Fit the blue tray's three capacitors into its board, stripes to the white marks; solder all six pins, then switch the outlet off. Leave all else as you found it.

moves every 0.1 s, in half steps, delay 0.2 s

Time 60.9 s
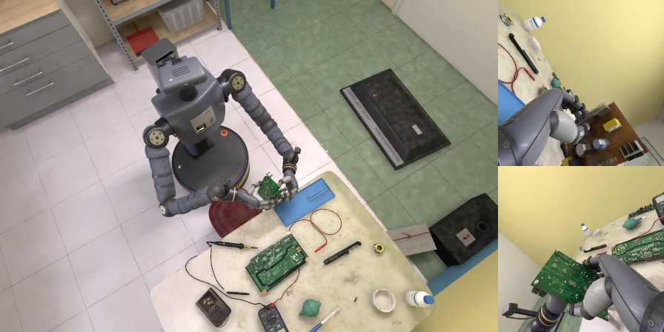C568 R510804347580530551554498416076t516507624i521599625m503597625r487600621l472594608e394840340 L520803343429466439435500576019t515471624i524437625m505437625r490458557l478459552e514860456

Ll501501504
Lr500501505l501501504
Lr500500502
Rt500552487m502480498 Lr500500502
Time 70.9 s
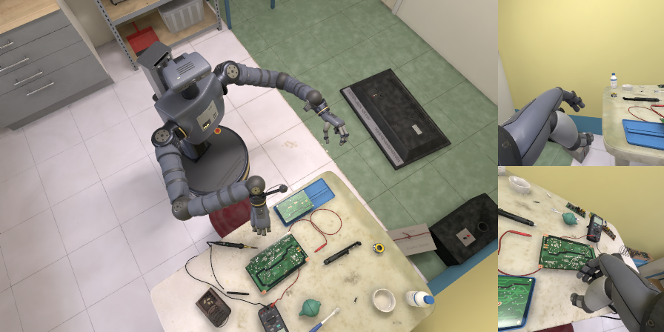C568 R513812320507600501514500401031t515524625i521570626m504570625r487571622l473573609e431790326 L588810415512567427419549532051t515486624i523420625m507420625r490460566l478461560e530835517

B500500574
B500500577
B500500579
B500500581
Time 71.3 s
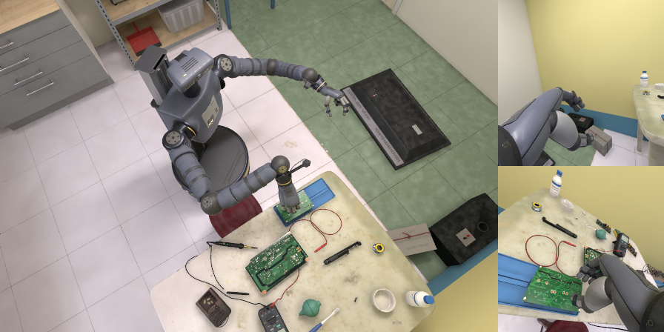C568 R542813345507600503536500407031t515524625i521570626m504570625r487571622l473573609e460790333 L594810454527567431414549514051t515486624i523420625m507420625r490460566l478461560e514835541

B500500583
L499498503 B500500584
B500500585
B500500585
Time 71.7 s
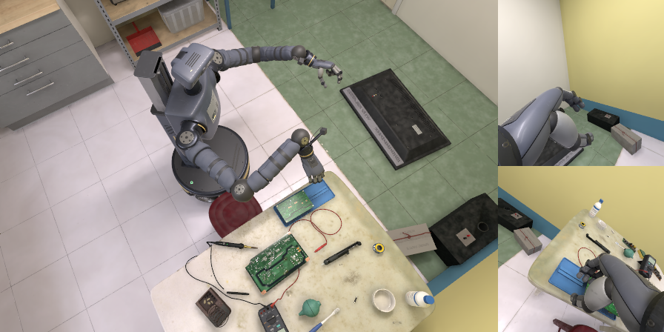C568 R566813380506600504558500419031t515524625i521570626m504570625r487571622l473573609e490790348 L589810499544567440413549492051t515486624i523420625m507420625r490460566l478461560e491835564

B500500584
B500500582
B500500580
B500500577
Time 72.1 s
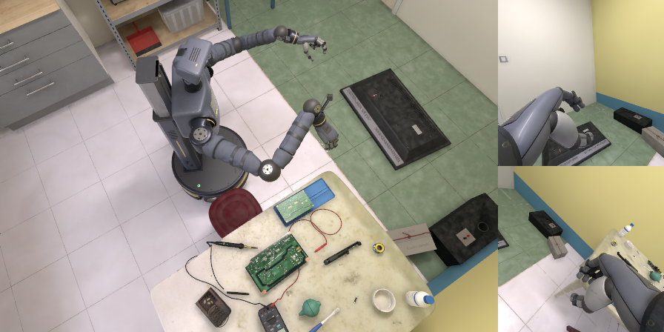C568 R581813420505600506577500436031t515524625i521570626m504570625r487571622l473573609e516790370 L573810542558567453418549470051t515486624i523420625m507420625r490460566l478461560e462835579

B500500574
L501500497 B500500571
B500500567
B500500562
